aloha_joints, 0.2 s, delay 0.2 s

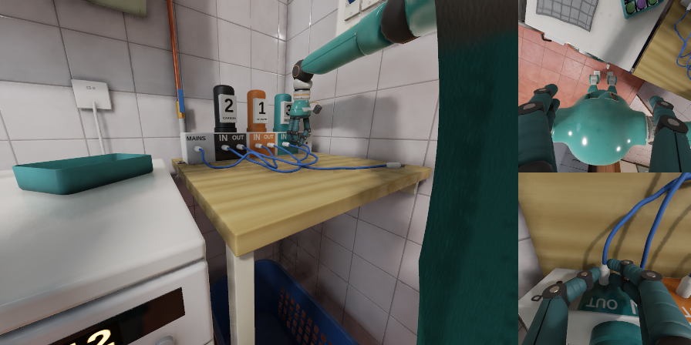R joints -38 113 49 58 110 -79 -97, 429 -700 904, 5 -11 -99, 27 96 -9, 7, tips 0 -13 144, 12 11 146, -12 12 146. L joints 167 43 -71 79 -40 115 -1, 304 -5 1259, 0 0 -100, 0 -100 0, 126, tips 0 75 145, 12 -74 147, -12 -74 147. Torso joints 373. Base. Camera 149 -74 946, 58 -78 -24, -80 -60 0
[2.913, 0.750, -1.233, 1.374, -0.696, 2.014, -0.016, 1.00, 0.000, 0.075, 0.145, 0.012, -0.074, 0.147, -0.012, -0.074, 0.147, -0.671, 1.975, 0.864, 1.010, 1.928, -1.378, -1.685, 0.06, 0.000, -0.013, 0.144, 0.012, 0.011, 0.146, -0.012, 0.012, 0.146, 0.373, 0.000, 0.000, 0.000]

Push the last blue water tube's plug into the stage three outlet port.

[2.911, 0.746, -1.235, 1.367, -0.700, 2.015, -0.021, 1.00, 0.000, 0.075, 0.145, 0.012, -0.074, 0.147, -0.012, -0.074, 0.147, -0.741, 2.066, 0.831, 0.885, 2.044, -1.345, -1.755, 0.00, 0.000, 0.017, 0.126, 0.012, -0.014, 0.133, -0.012, -0.013, 0.133, 0.373, 0.000, 0.000, 0.000]
